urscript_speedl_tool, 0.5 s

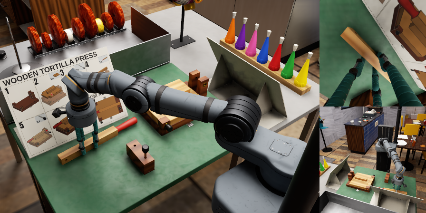R -251 971 896, 1 100 0, -64 1 77, 44. Base. Camera 993, 1 65 76, 100 -2 0

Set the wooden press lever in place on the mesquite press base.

speedl(in_tool([-0.002, 0.000, -0.063, 0.00, 0.00, 0.00]), a=5)
rq_move(186)
set_base([0.000, 0.000, 0.000])
